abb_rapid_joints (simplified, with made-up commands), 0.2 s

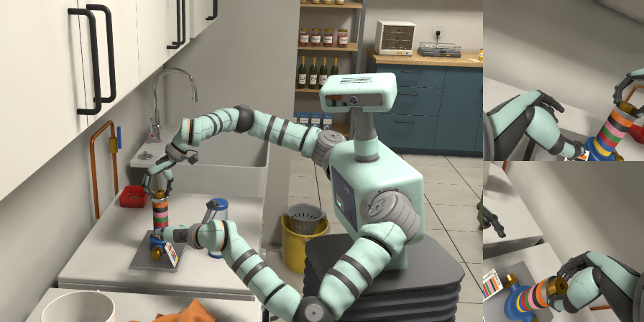R joints 106 53 -75 86 98 -88 83, 637 -121 197, -1 -1 -100, 100 3 -1, 31, tips 13 16 104, 20 60 106, 5 59 105. L joints 55 36 -29 102 58 -53 102, 614 21 148, 14 -90 -40, -99 -15 0, 41, tips 13 -3 104, 12 -76 105, 5 -37 62. Torso joints 194. Base. Camera 642 1285 832, -16 -92 -36, -99 16 2
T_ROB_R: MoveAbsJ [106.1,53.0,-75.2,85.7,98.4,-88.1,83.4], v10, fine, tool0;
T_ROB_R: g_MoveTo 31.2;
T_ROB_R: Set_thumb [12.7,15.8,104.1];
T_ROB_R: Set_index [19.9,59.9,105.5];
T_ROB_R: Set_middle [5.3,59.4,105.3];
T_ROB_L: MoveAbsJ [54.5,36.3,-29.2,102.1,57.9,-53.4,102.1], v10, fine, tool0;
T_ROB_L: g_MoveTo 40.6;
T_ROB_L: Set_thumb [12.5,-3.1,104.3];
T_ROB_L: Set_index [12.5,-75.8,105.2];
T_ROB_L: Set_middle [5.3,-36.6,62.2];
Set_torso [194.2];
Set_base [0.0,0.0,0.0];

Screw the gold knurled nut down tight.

T_ROB_R: MoveAbsJ [100.2,55.3,-67.6,84.3,102.3,-79.3,54.7], v200, fine, tool0;
T_ROB_R: g_MoveTo 26.7;
T_ROB_R: Set_thumb [12.7,18.9,104.1];
T_ROB_R: Set_index [19.9,60.7,105.1];
T_ROB_R: Set_middle [5.2,57.1,104.9];
T_ROB_L: MoveAbsJ [54.5,36.3,-29.1,102.2,57.8,-53.5,102.2], v10, fine, tool0;
T_ROB_L: g_MoveTo 40.2;
T_ROB_L: Set_thumb [12.5,-3.2,104.4];
T_ROB_L: Set_index [12.6,-75.5,104.9];
T_ROB_L: Set_middle [5.3,-36.1,62.0];
